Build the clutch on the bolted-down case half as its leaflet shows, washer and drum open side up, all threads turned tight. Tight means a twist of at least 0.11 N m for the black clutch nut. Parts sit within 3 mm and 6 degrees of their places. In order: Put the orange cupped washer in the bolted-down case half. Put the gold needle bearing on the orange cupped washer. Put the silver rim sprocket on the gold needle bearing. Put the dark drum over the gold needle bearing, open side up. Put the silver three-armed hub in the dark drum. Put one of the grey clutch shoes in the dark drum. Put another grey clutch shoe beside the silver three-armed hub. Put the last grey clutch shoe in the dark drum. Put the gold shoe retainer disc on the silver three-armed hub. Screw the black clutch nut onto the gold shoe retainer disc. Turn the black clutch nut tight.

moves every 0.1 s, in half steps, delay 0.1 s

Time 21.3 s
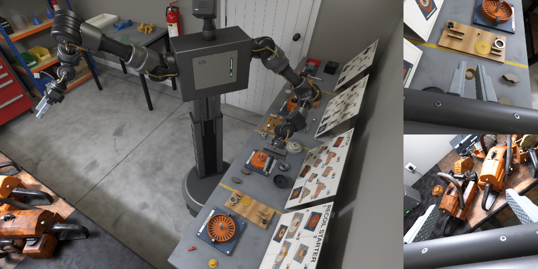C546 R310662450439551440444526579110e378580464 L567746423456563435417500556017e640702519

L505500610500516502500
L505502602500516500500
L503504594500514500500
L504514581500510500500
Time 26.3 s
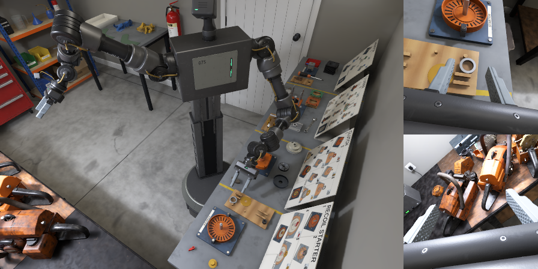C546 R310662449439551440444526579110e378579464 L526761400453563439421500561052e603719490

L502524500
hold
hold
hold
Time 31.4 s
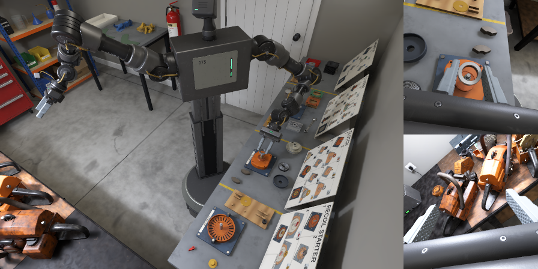C546 R310662450439551440444526579110e378580464 L568753455452563439421500561037e645695543

L500514500
L500520500
L500530500
L500536502
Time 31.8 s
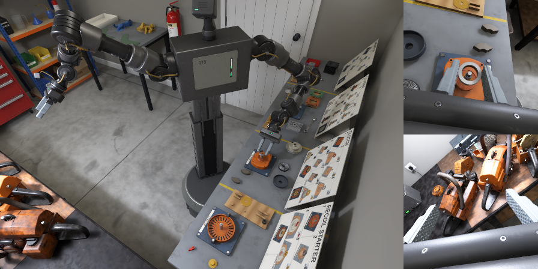C546 R310662450439551440444526579110e378580464 L568757455452563439421500561037e644697544

L500536500
L500532500
L500524500
L500518500
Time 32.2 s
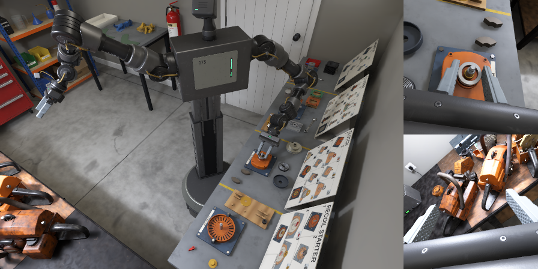C546 R310662450439551440444526579110e378580464 L568763455452563439421500561037e641700544

hold
hold
hold
hold
L500504502502500500513
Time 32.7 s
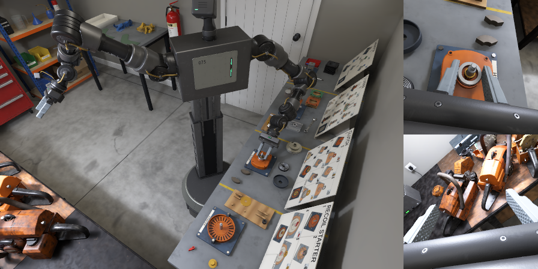C546 R310662450439551440444526579110e378580464 L568764455452563438421500561037e641700544

hold
hold
hold
hold
hold
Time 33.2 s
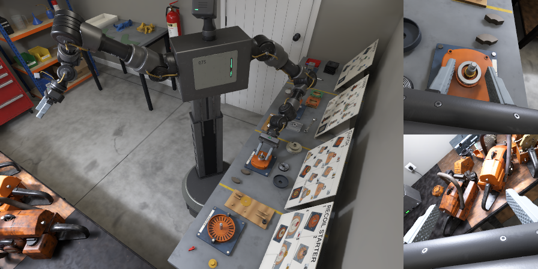C546 R310662450439551440444526579110e378580464 L568764456452563439421500561050e641701544

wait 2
L502484500
L502464500500500500540
L502434500
L503414495500498498500
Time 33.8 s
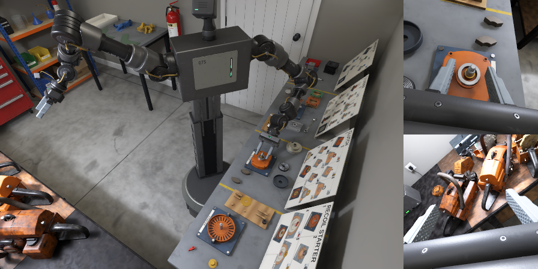C546 R310662450439551440444526579110e378580464 L569758456452563439421500561063e643697544

L516412475500494498500
L531426451500488500500
L551458423500482500500
L561486408500478500500
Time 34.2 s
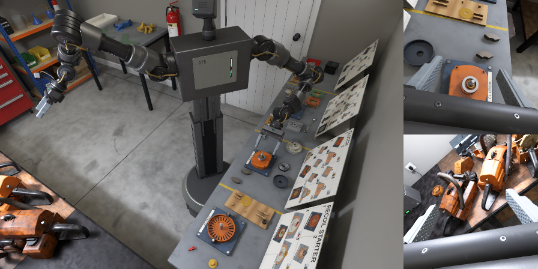C546 R310662450439551440444526579110e378580464 L574743447457563436417500555090e648692538

L565512405502478500500
L559526413502480500500
L548544430500484500500
L536558448500486500500
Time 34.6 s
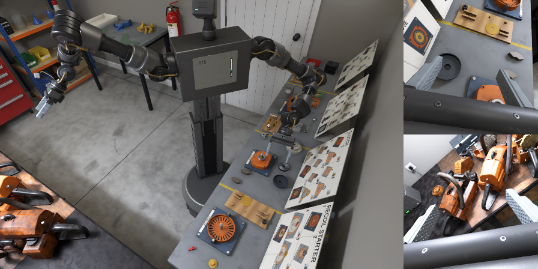C546 R310662450439551440444526579110e378580464 L584747432465564432411500545090e646695530

L528570462500490500500
L520570472500492498500
L513560484
L506546492
